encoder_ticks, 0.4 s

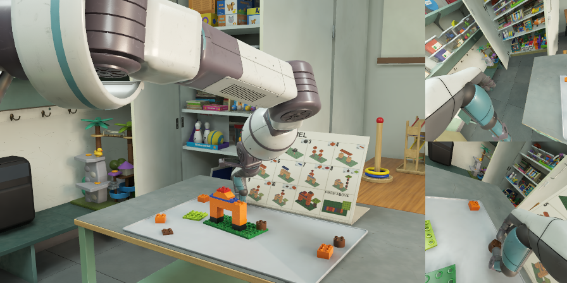R joints 92 34 -107 59 79 -23 19, 914 -249 23, 4 2 -100, 95 31 4, 12, tips 24 35 133, 26 81 135, 9 54 93. L joints 94 51 -59 118 54 -106 73, 683 237 466, 0 0 -100, -93 -37 0, 119, tips 22 14 152, 30 -130 154, 6 -130 154. Torso joints 520. Camera -559 -514 522, 96 23 -18, 24 -97 -1
3091,2435,828,2721,2942,1790,2264,12,24,35,133,26,81,135,9,54,93,3122,2632,1378,3386,2661,846,2883,119,22,14,152,30,-130,154,6,-130,154,520

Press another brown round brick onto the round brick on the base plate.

3091,2435,828,2721,2941,1789,2264,4,24,40,133,26,74,135,9,54,93,3121,2632,1378,3386,2661,846,2883,119,22,14,152,30,-130,154,6,-130,154,520
